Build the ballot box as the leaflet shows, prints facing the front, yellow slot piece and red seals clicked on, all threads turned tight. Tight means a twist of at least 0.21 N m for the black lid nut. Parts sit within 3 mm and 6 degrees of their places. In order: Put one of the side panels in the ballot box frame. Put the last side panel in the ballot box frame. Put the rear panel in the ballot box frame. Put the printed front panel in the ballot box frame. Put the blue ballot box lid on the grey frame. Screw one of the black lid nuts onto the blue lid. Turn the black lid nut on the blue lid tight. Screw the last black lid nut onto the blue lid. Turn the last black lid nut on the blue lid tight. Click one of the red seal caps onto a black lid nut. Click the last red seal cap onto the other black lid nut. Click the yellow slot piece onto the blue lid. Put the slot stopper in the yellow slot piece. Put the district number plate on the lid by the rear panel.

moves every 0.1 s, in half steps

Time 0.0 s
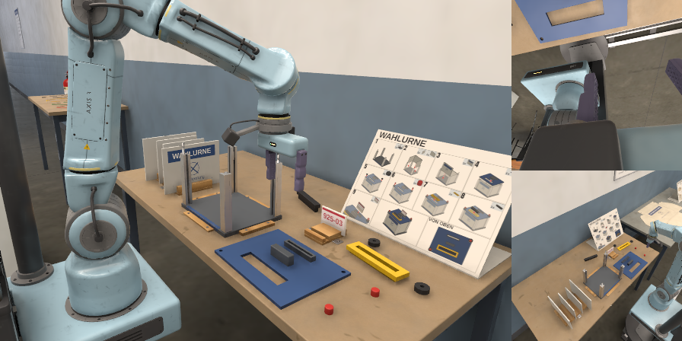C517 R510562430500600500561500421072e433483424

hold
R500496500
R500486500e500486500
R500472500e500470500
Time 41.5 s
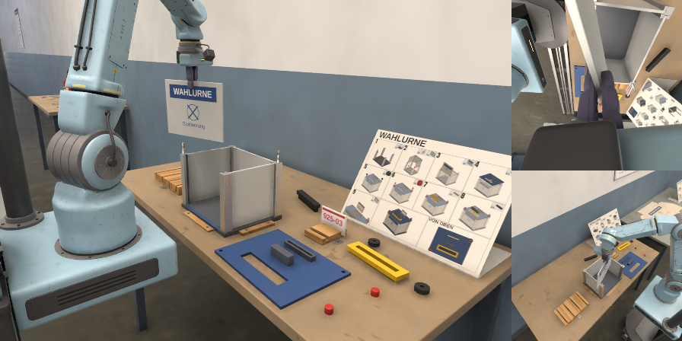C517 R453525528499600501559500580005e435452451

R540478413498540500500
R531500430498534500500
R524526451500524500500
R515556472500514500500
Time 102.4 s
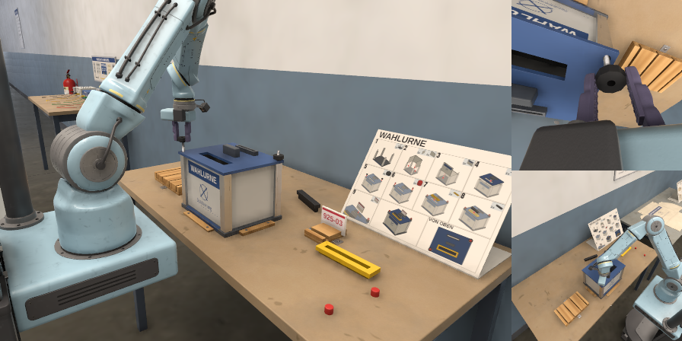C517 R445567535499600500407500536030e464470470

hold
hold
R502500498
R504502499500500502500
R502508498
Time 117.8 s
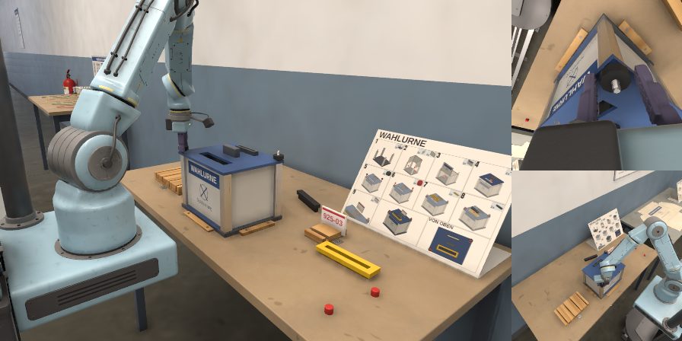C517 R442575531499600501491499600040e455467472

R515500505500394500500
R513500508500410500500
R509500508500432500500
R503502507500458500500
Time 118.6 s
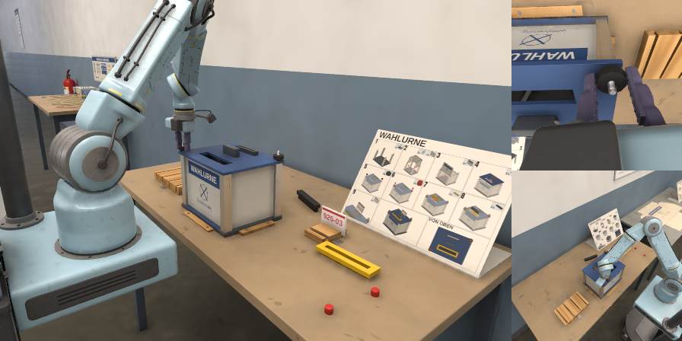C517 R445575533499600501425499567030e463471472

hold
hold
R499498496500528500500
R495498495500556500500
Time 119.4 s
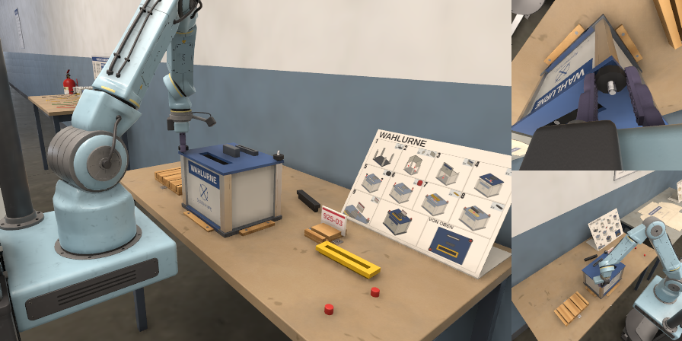C517 R442575532499600501494499600030e454467473

R488498502500608500500
R487498506500610500500
R489498508500612500500
R490498511502614500500
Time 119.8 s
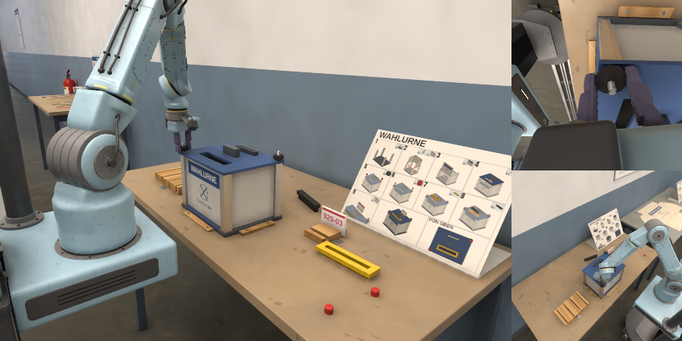C517 R440575533500600500562500578030e445466475

R494498513502616500500
R498498514500616500500
R500498514500616500500
R504498515500618500500
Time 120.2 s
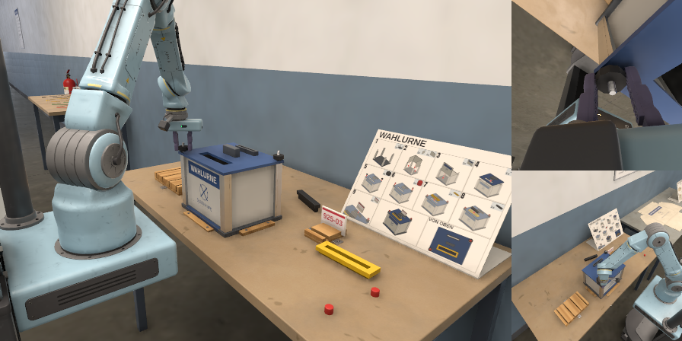C517 R438575536500600500600500490030e437466479

R508498513500616500500
R510498512500616500500
R513496510500616500500
R515496506500618500500
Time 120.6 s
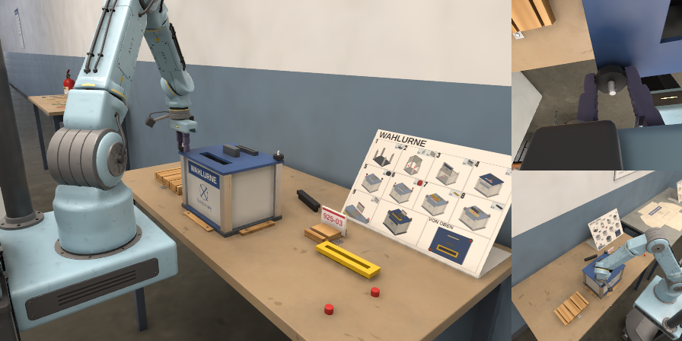C517 R440575539500600499555500416030e430467482

R515496505500618500500
R516496501500616500500
R517496497500616500500
R515496494500616500500
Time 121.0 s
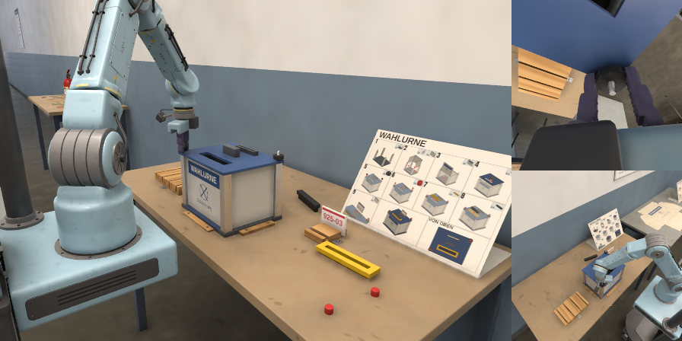C517 R443575539499600499468499405030e423468484

R514496490500616500500
R512496488500616500500
R508496485500616500500e454508507
R506496485500616500500e452510507
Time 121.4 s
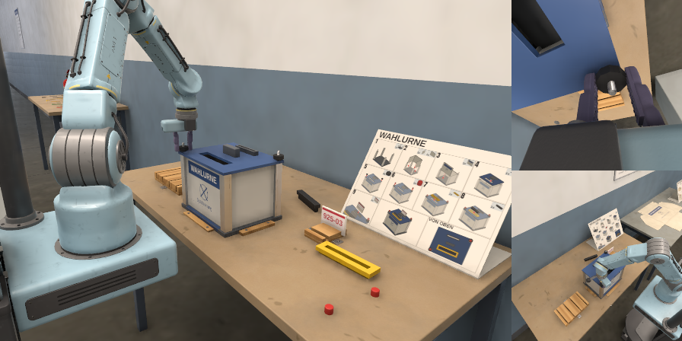C517 R445575537499600500406499465030e415469485

R503496484500618500500
R499496484500618500500
R496496485500604500500
R496496489500580500500
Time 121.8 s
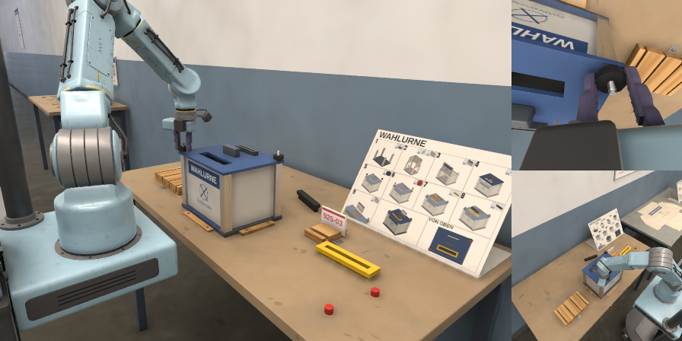C517 R445575534499600500413499548030e404472487

R497496493500550500500
R501496496500522500500
R500496498500506500510
hold
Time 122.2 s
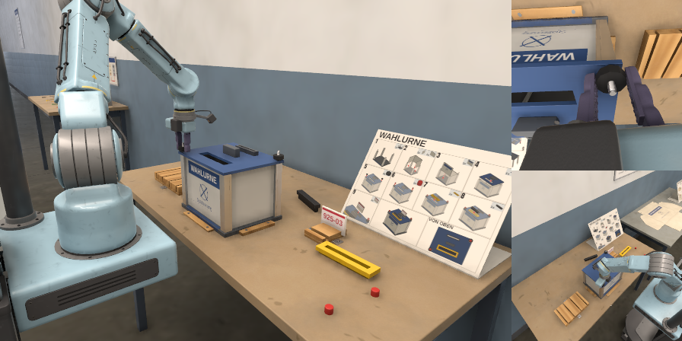C517 R445575533499600501426499568031e401473487

R500496498
hold
R502502500500484500500
R508502501500460500500
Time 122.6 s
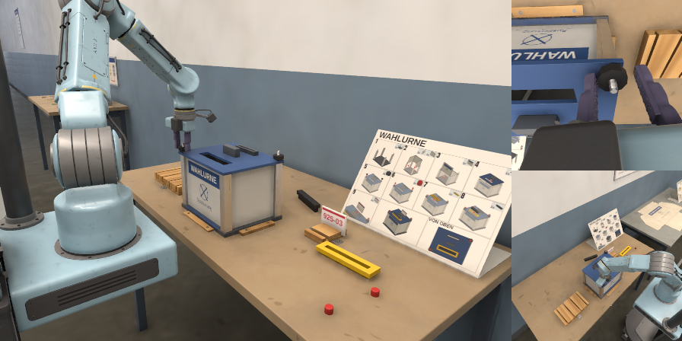C517 R445575533499600501425499566040e402473487

R511500506500432500500
R510500512500404500500
R503500517498388500500
R499500520498386500500
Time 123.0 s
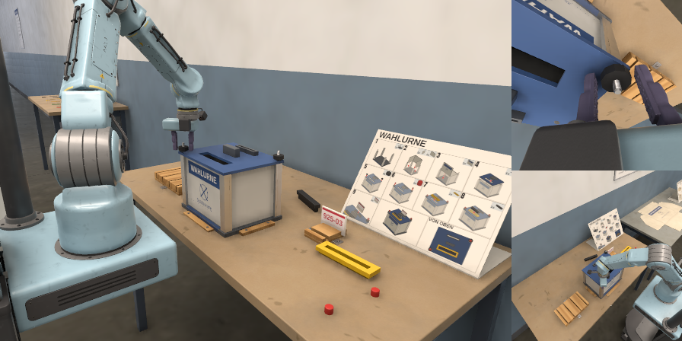C517 R447575536499600500400499502040e411470486

R497500520500384500500
R493500517500382502500
R490500515500382502500
R486500512500384500500
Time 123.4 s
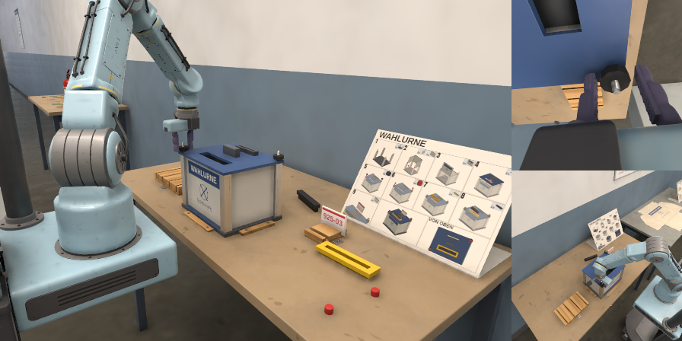C517 R445575539499600499436499423040e420469485

R482500509500384500500
R481500505500384500500
R482500501500382500500
R481500495500384500500
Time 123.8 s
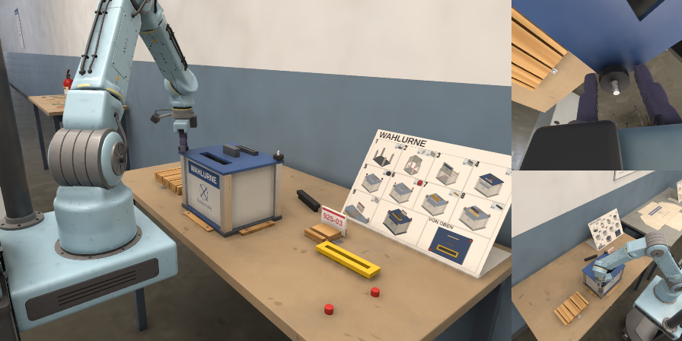C517 R441575540500600499521499402040e426468483

R483500491500386500500
R485500490500382500500
R488500486500384500500
R491500482500384500500
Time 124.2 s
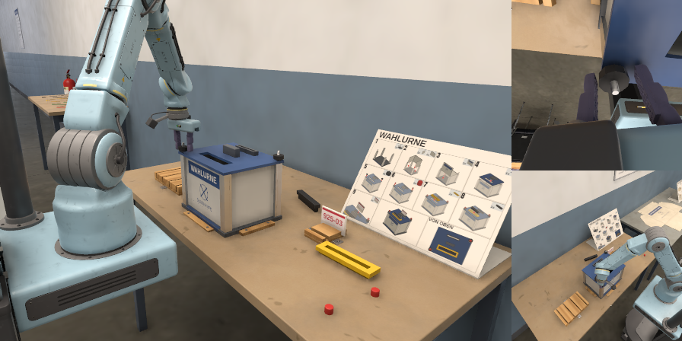C517 R438575538500600500589500454040e433466480

R495500481500384500500
R499502482500384500500
R503502482500384500500
R507500483500386500500
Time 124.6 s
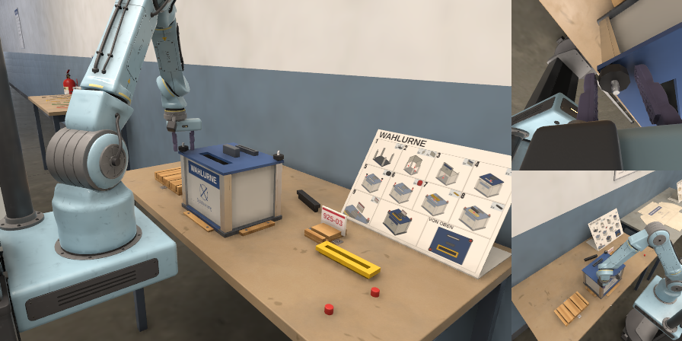C517 R438575534500600500591500541040e441465477

R510500485500390500500
R514500488500390500500
R515500492500390500500
R517500495500392500500
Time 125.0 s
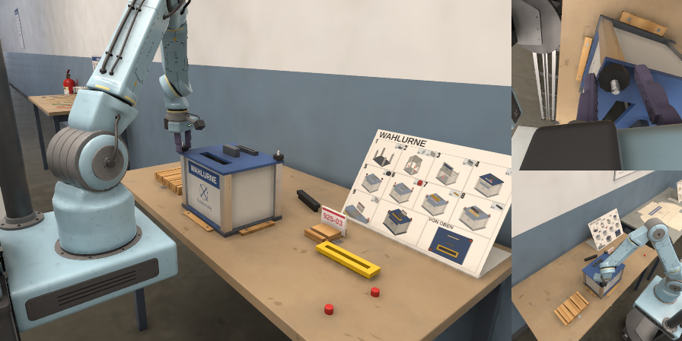C517 R441575531500600501530499596040e450466474

R517500497500394500500
R518502501500394500500
R515502506500396500500
R513500508500412502500
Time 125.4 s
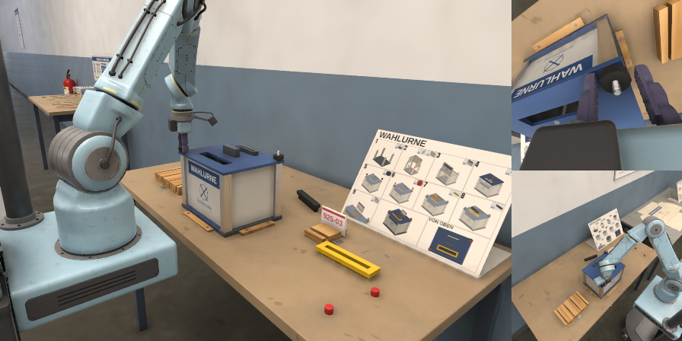C517 R444575532499600501451499587040e459469472

R507500509500432500500
R503500507500462500500
R497500504500488500460
hold
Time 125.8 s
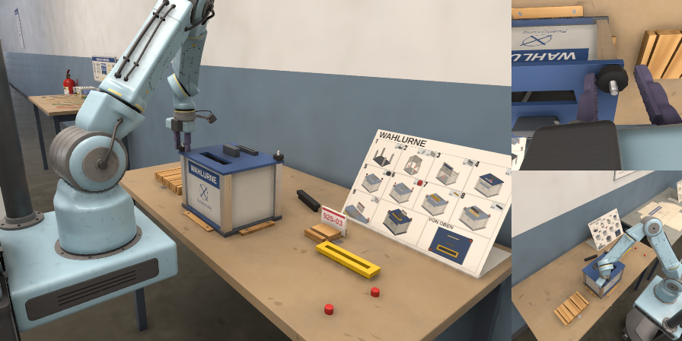C517 R445575533499600501426499567040e463471472

R500500500
hold
hold
hold
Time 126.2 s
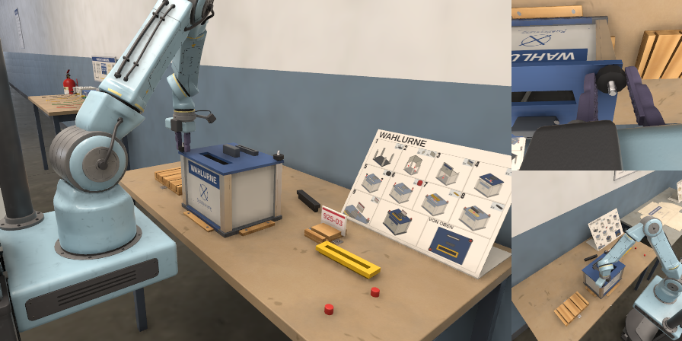C517 R445575533499600501426499567030e463471472

hold
hold
R498500498500526500500
R495500495500556500500
R491500494500580500500
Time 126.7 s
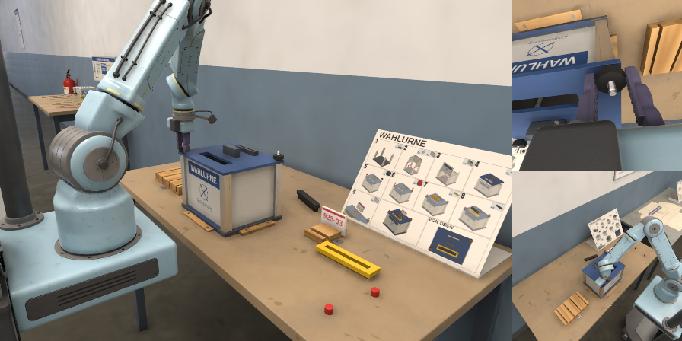C517 R444575533499600501441499581030e461470473

R488500496500596500500
R488500498500604500500
R488500500500608500500
R487500504500610500500
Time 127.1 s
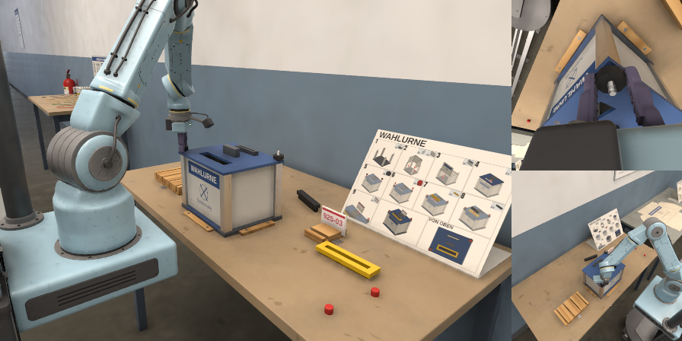C517 R441575532500600501514499599030e452467474

R489500506500610500500
R491500509500612500500
R492500511500614500500
R494500513500616500500
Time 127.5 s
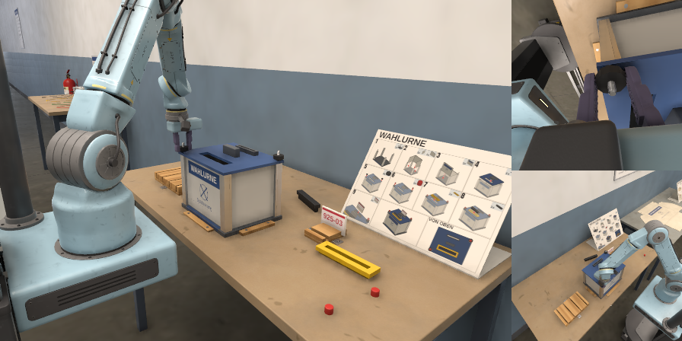C517 R439575534500600500584500554030e443466476

R498498514500616500500
R500498514500614500500
R504498515500616500500
R506498513500616500500
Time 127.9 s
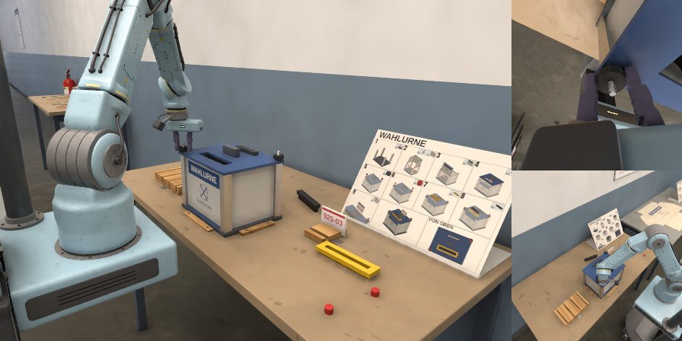C517 R438575537500600500595500469030e435466479

R510498512500616498500
R513498510500614500500
R515498506500616500500
R515498505500614500500
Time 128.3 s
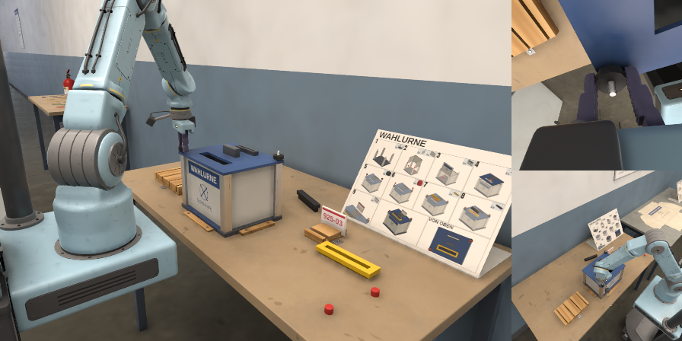C517 R440575539499600499546500411030e428467482

R516498501500614500500
R517498497500614500500
R515498494500616500500
R513498492500614500500
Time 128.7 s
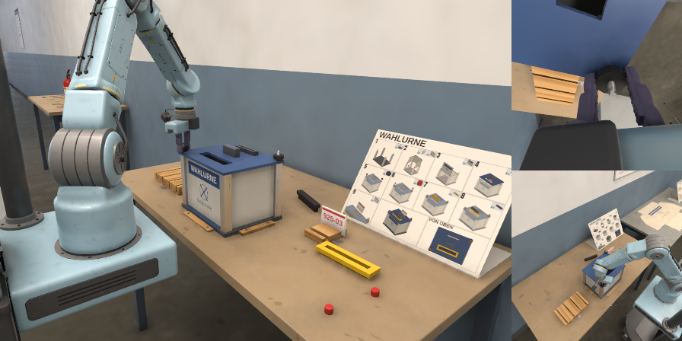C517 R443576539499600499461499408030e421468484

R512498490500614500500
R508498487500616500500
R506498485500616500500
R503498484498614500500
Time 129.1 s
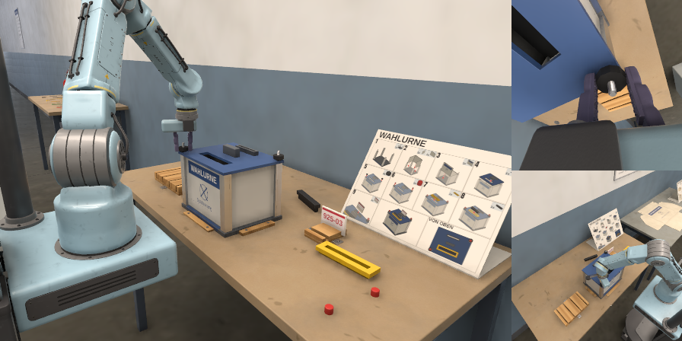C517 R446576537499600500404499472030e413470486

R501496484500616500500
R496496485500614500500
R494496487500616500500
R494496489500602500500e435526514
